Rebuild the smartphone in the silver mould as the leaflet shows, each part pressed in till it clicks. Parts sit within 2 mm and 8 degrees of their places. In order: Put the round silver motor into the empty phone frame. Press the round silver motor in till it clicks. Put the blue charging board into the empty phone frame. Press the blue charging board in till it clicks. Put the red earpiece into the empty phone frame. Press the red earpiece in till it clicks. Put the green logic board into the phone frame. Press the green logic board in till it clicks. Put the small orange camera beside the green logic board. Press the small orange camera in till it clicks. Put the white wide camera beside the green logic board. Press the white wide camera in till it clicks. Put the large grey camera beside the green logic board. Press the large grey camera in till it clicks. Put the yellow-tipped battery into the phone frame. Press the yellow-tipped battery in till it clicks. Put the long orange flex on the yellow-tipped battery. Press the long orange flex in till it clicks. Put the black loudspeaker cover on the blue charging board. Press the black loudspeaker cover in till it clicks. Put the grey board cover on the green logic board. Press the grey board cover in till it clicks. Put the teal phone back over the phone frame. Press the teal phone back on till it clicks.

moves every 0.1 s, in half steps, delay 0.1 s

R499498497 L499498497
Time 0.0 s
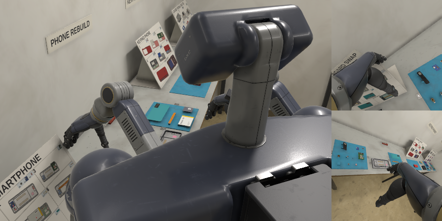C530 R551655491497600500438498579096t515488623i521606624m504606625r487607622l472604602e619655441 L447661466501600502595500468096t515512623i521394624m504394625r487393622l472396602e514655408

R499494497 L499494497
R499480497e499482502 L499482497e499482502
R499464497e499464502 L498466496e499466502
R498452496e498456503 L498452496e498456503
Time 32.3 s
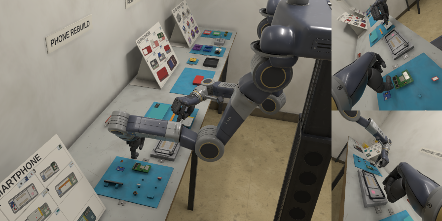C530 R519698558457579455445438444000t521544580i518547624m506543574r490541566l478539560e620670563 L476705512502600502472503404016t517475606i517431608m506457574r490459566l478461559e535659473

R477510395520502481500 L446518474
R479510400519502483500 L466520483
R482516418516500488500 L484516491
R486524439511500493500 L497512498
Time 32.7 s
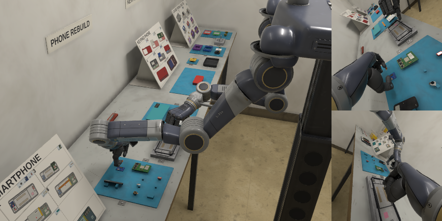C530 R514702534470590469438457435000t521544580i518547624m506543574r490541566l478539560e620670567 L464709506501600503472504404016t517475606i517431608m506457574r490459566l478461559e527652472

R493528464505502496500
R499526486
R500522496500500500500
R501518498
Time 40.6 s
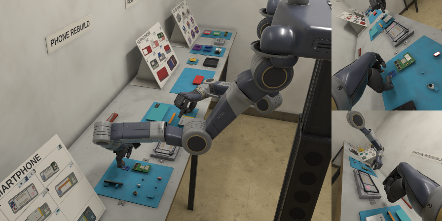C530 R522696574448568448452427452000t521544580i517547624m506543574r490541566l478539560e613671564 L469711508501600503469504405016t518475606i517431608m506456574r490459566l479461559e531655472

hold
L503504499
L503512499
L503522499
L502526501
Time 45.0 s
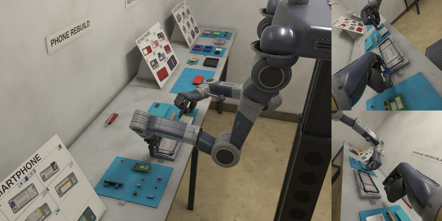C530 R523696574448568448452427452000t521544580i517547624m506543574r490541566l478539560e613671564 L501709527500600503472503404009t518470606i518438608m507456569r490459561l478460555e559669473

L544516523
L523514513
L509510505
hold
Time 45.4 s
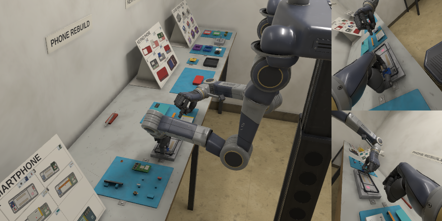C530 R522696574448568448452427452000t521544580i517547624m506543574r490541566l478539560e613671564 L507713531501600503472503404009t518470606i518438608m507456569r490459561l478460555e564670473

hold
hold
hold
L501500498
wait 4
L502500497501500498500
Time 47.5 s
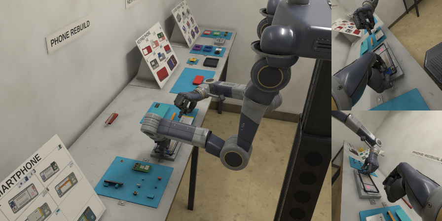C530 R522696574448568448452427452000t521544580i517547624m506543574r490541566l478539560e613671564 L507714530502600505471505404013t517473606i517434608m507456569r490459561l478460555e563670473

Lt500503500i500498500
hold
Lt500502500
Lt500499501i500499500m500500502r500500502l500500501
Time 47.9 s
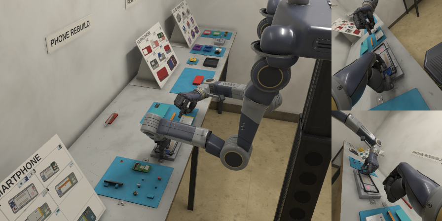C530 R522696574448568448452427452000t521544580i517547624m506543574r490541566l478539560e613671564 L507714530502600505471505404016t518475606i517433608m507456569r490459561l478459555e563670473

Lm500500504l500501503
Lm500500504r500500502
Lm500500503r500500502l501501503
Lr500500502
Lm500500501
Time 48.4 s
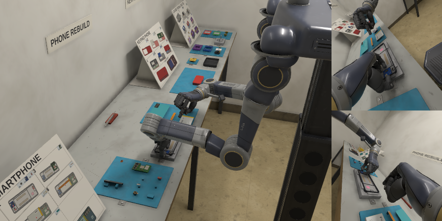C530 R522696574448568448452427452000t521544580i517547624m506543574r490541566l478539560e613671564 L507714530502600505471505404015t518474607i517432608m506456574r490459565l479461559e563670472

Lr500501501
L501496498r500501501
L501492498
L503482499
L503476499i500500499
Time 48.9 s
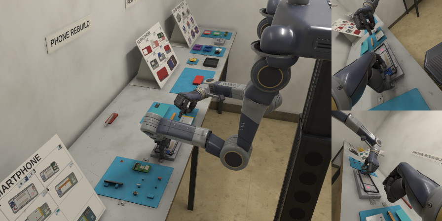C530 R522696574448568448452427452000t521544580i517547624m506543574r490541566l478539560e613671564 L507711530502600505471505404015t518474607i517432608m506456574r490460566l479461559e563670473

L502476501
L500480500
L501488498
hold
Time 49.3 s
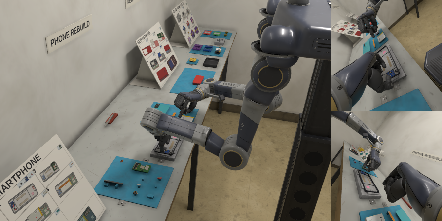C530 R522696574448568448452427452000t521544580i517547624m506543574r490541566l478539560e613671564 L507708530502600505471505404015t518474607i517432607m506456574r490460566l479461559e563670473

hold
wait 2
L500494493500492500500t500499499
L500490484500480500500t500497499i500502500m500500498r500500499l500500499
L499488469500466500500t500499499i500501500m500500501r500500501l500500501
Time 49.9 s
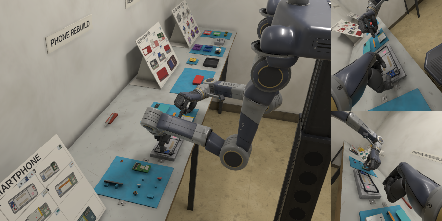C530 R522696574448568448452427452000t521544580i517547624m506543574r490541566l478539560e613671564 L507707528502600505478505403013t518473606i517433607m506456573r490460565l479461559e565670472

R500500496 L497488457500452500500t500498499i500502499m500500499r500500499l500500499
R495500481504500498500 L497492450500442500500t500499500i500502500m500500501r500500501l500500501
R488502461506500494500 L494494446499438502500r500500499l500500499
R478506434510500490500 L494494446499438502500t500499500i500502500m500500498r500500498l500500498
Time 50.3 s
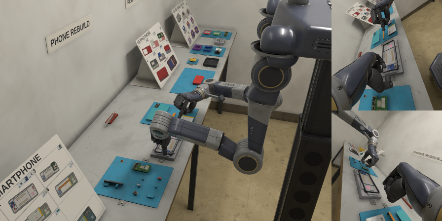C530 R521696571450570449451428450000t521544580i517547624m506543574r490541566l478539560e615671564 L505705519500600505514505401011t518471606i518435607m507456573r490460566l478461559e579671468

R468510410515500486500 L494496446498438499500t499500500i500501500m500500501r500500501l501500500
R464512398519500483500 L494496446498436499500t500499500i500502500m500500499r500500499l501500499
R461512395519500483500 L494494446500436500500t500500501i500500501m500500502r500500502l500500501
R464512398516500484500 L493498448500438500500l500500501
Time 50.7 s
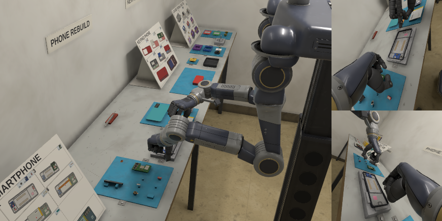C530 R514699551459581458444441442000t521544580i517547624m506543574r490541566l478539560e619671565 L504704507498600504559504420009t517470606i518436607m507456573r490460565l479461558e592670466

R466516407515500486500 L495502449497438501500i500499500
R473522427512502491500 L497506450497440501500
R483528449506502497500 L495510453500444500500
R494528471503500499500 L497514466500458500500
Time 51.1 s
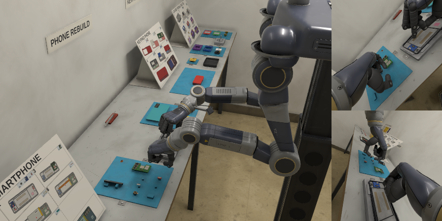C530 R507705532467588466438453437000t521544580i517547624m506543574r490541566l478539560e614671569 L502705494497600502592504460010t517470607i518435608m507456574r490460566l479461560e601668465

R500524488 L499516478498472499500
R501520498 L502516489498486499500
R500516500 L502512497
R500512500
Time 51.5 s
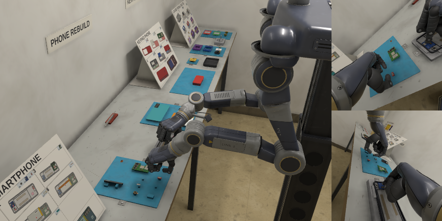C530 R507710531467588467438453437000t521544580i517547624m506543574r490541566l478539560e613671569 L501709491497600501596503473010t517470607i518435608m507456574r490460566l479461560e603667465

R503510499 L502502501
R503514499
R503518499i500502501
R503522499
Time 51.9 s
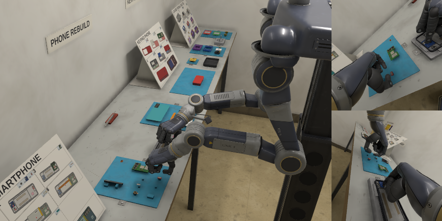C530 R507711531467588466439452437000t521544580i517547624m506543574r490541566l478539560e613671569 L502709491497600501596503472010t517470607i518435608m507456574r490460566l479461560e603667465

R503524499
R501528498
Ri499501500
hold
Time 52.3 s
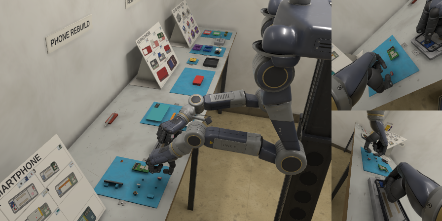C530 R507711531466587465439451437000t521544580i517548625m506543574r490541566l478539560e613671569 L502709491497600501596504472010t517470607i518435608m507456574r490460566l479461560e603667465

R499524497
R499518497i499502501
R501510498i499503501
R501498498
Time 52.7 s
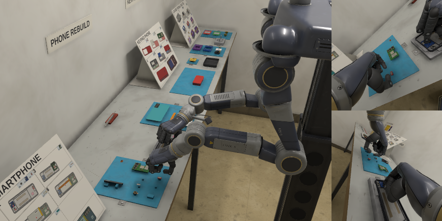C530 R507711531466588466439452437000t521544580i517548625m506543574r490541566l478539560e614671569 L502709491497600501596503472010t517470607i518435608m507456574r490460566l479461560e603667465

R499488497i500501500
R499472497
R503464499i500498500
R504470500
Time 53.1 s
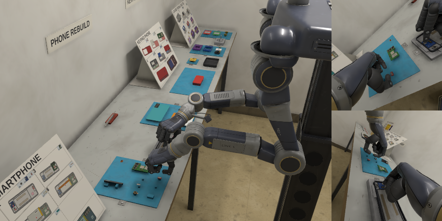C530 R506706530467588466439453437000t521544580i517549625m506543574r490541566l478539560e614671569 L501709491497600501596503472010t517470607i518435608m507456574r490460566l479461560e603667465

R502480501
R502488501i500499500
hold
hold
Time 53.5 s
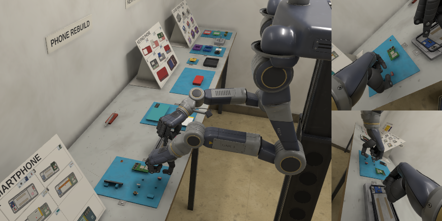C530 R507703531467588467438453437000t521544580i517548625m506543574r490541566l478539560e614671569 L501709491497600501596503472010t517470607i518435608m507456574r490460566l479461560e603667465

hold
L503504499
L503512499
L502520501
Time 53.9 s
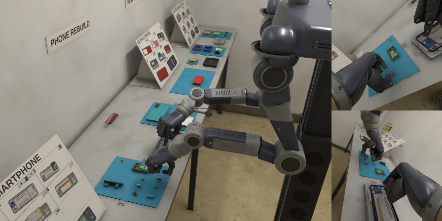C530 R507703531467588467438453437000t521544580i517548625m506543574r490541566l478539560e614671569 L501710491497600501596503472010t517470607i518435608m507456574r490460566l479461560e603667465

L502524501
L502524501
L502518501
L500512500
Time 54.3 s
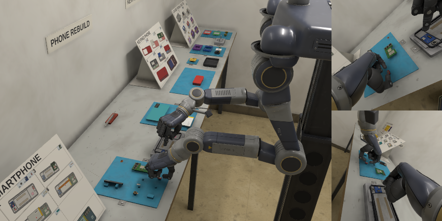C530 R507703531467588467438453437000t521544580i517548625m506543574r490541566l478539560e614671569 L501716491497600501596503472010t517470607i518435608m507456574r490460566l479461560e603667465

L500506500
L503502499
L503500499
hold
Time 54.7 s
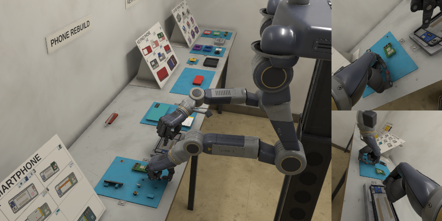C530 R507703531467588467438453437000t521544580i517548625m506543574r490541566l478539560e614671569 L501717491497600501596503472010t517470607i518435608m507456574r490460566l479461560e603667465

hold
Lt500495500i500505500
hold
Li501505500
Li501505500
Li501505500
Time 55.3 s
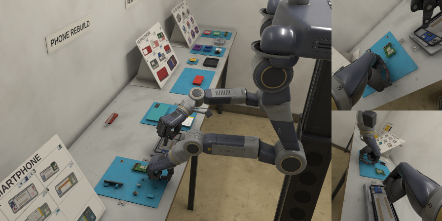C530 R507703531467588467438453437000t521544580i517548625m506543574r490541566l478539560e614671569 L501717491497600501596503472002t517466607i518441608m507456574r490460566l479461560e603667465

Lt500502499i500501499r500500499
Lm500500498r500500498l500500499
Lt500498499i500502499m500500497l500500498
Lr500499498
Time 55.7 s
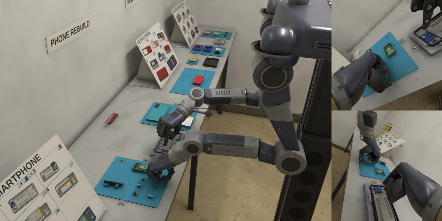C530 R507703531467588467438453437000t521544580i517548625m506543574r490541566l478539560e614671569 L501717491497600501596503472003t517467606i518442607m507456573r490460565l479461558e603667465

Lm500500498r500499498l500499498
hold
R503498506
R509498521497500501500 Lt500499499
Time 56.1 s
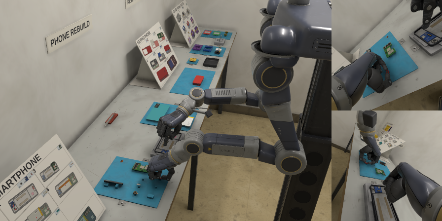C530 R507703532467588466439453437000t521544580i517548625m506543574r490541566l478539560e614671569 L501716491497600501596503472003t517467607i518442608m507456571r490459563l478460557e603667465

R516496544495500504500
R526492568494500506500
R532490585493500508500
R534492593491500508500
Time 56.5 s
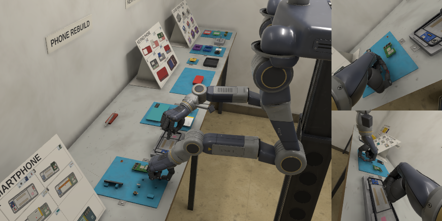C530 R513701548462585462441447439000t521544580i517548625m506543574r490541566l478539560e618671566 L501716491497600501596503472003t517467606i518442608m507456571r490459563l478460557e603667465

R532492597491500508500
R534492598492500507500
R535490596492498507500
R535490596491498508500
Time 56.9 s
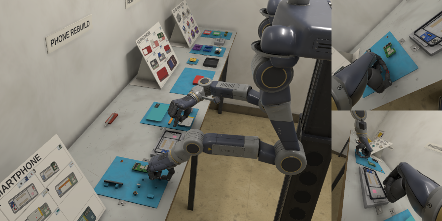C530 R519699567458580457444440443000t521544580i517548625m506543574r490541566l478539560e615671564 L501716491497600501596503472003t517467606i518442608m507456571r490459563l478460557e603667465

R534492598491500508500
R534492598492500507500
R533490595492498507500
R532490590492498507500
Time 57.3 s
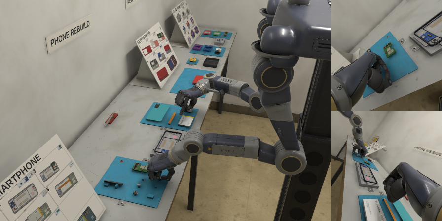C530 R527697590452573451449431448000t521544580i517548625m506543574r490541566l478539560e606671569 L501716491497600501596503472003t517467606i518442608m507456571r490459563l478460557e603667465

R526492575494500506500
R519496552496500502500
R511496529497500501500
hold
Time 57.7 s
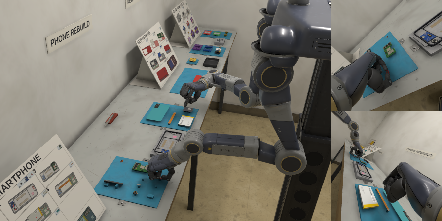C530 R530696600450570449451428450000t521544580i517548625m506543574r490541566l478539560e599671575 L501716491497600501596503472003t517467606i518442608m507456571r490459563l478460557e603667465

hold
hold
hold
L500498500
L500492500
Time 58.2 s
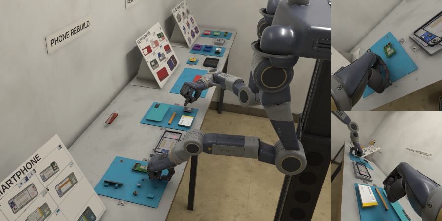C530 R530696600450570449451429450000t521544580i517548625m506543574r490541566l478539560e599671576 L501716491497600501596503472003t517467607i518442608m507456571r490459563l478460557e603667465

L502482501
L503474506
L507470525
L510468547
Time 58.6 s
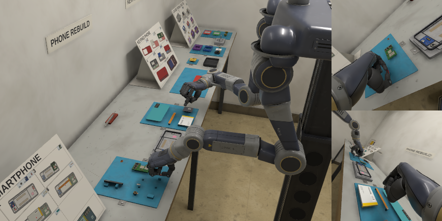C530 R530696600450570449451429450000t521544580i517548625m506543574r490541566l478539560e599671576 L502710496497600501596503472003t517467606i518442608m507456571r490459563l478460557e603667464

L515476573
L520486594
L520492606
L521496611
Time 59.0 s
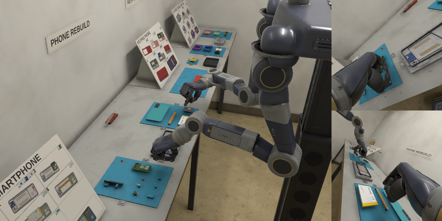C530 R530696600450570449451429450000t521544580i517548625m506543574r490541566l478539560e599671576 L506708517497600501596503472003t517467606i518442608m507456571r490459563l478460557e596669463

L523498612
L524498615
L524500615
L522500610
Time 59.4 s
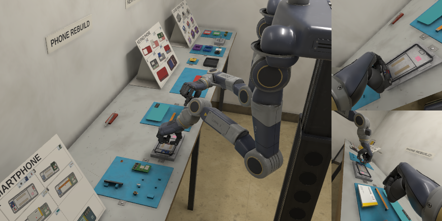C530 R530696600450570449451429450000t521544580i517548625m506543574r490541566l478539560e599671576 L510708540496600500596503472003t517467606i518442608m507456571r490459563l478460557e578671465

L520504602
L518508589
L517512567
L511514545
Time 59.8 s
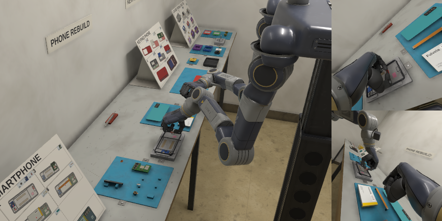C530 R530696601450570449451429450000t521544580i517548625m506543574r490541566l478539560e599671575 L514710560496600500596503472003t517467606i518442608m507456571r490459563l478460557e561669476

L508512523
L503508506
L502506501
hold
